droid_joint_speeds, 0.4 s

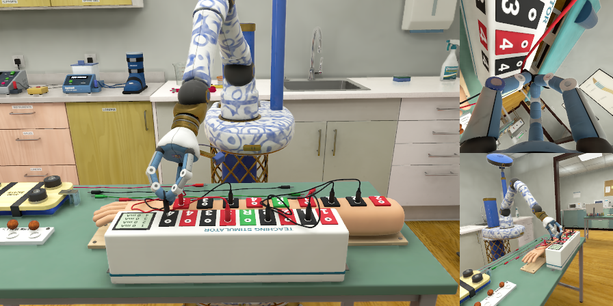R joints 15 42 1 99 3 -10 -3, 716 -159 978, 74 -18 -65, 63 -16 76, 6, tips 0 -18 146, 7 1 142, -7 2 142. Torso joints 580. Base. Camera 1356 -24 1297, -94 -1 -34, -1 100 -2

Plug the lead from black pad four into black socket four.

[-0.04, 0.02, -0.03, -0.02, 0.02, 0.00, 0.00, 0.99, 0.000, -0.002, -0.002, 0.000, 0.000, 0.000, 0.000, 0.000, 0.000, 0.000, 0.000, 0.000, 0.000]
